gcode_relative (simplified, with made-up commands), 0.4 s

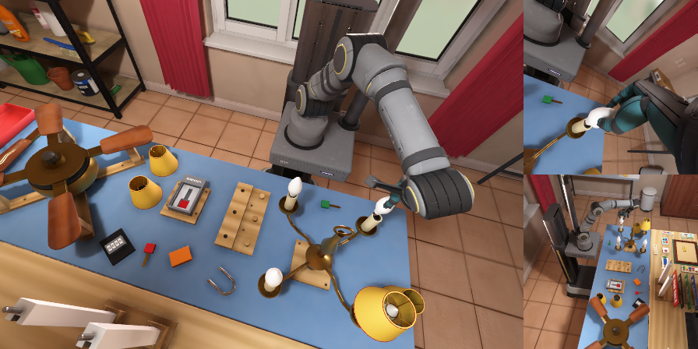R 370 221 1037, 0 -2 -100, -91 42 -1, 12, tips 13 23 104, 13 56 105, 6 38 53. Base. Camera 704 -23 1511, -54 -10 -83, -27 96 6

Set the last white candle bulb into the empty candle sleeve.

G91 G1 X-0.1 Y3.0 Z-0.9 A0.2 B-0.1 C0.5 S0.0
